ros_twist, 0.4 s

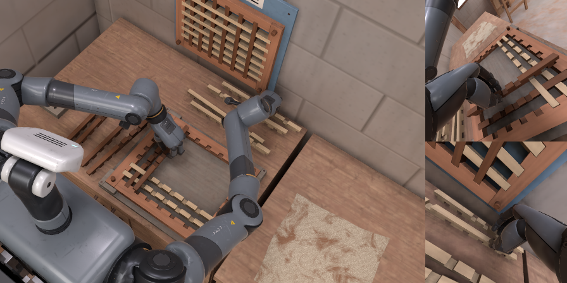R 777 -82 915, 12 0 -99, 99 2 12, 18, tips 17 30 123, 25 64 124, 6 64 124, -13 40 66. L 465 68 940, 2 10 -99, -3 99 10, 7, tips 16 -36 123, 25 -60 125, 6 -60 124, -14 -43 56. Base. Camera -75 -387 2264, 43 24 -87, 59 -81 7

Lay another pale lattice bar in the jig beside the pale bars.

right_twist: {linear: {x: -0.020, y: -0.001, z: 0.000}, angular: {x: 0.01, y: 0.03, z: 0.00}}
right_gripper: {position: 0.027}
right_thumb: {thumb_x: 0.000, thumb_y: -0.015, thumb_z: 0.000}
right_index: {index_x: 0.001, index_y: 0.015, index_z: -0.001}
right_middle: {middle_x: 0.000, middle_y: 0.017, middle_z: 0.000}
right_ring: {ring_x: 0.000, ring_y: 0.000, ring_z: 0.000}
left_twist: {linear: {x: -0.002, y: 0.003, z: -0.022}, angular: {x: -0.01, y: 0.00, z: -0.01}}
left_gripper: {position: 0.000}
left_thumb: {thumb_x: 0.000, thumb_y: 0.000, thumb_z: 0.000}
left_index: {index_x: 0.000, index_y: 0.000, index_z: 0.000}
left_middle: {middle_x: 0.000, middle_y: 0.000, middle_z: 0.000}
left_ring: {ring_x: 0.000, ring_y: 0.000, ring_z: 0.000}
cmd_vel: {linear: {x: 0.000, y: 0.000}, angular: {z: 0.000}}
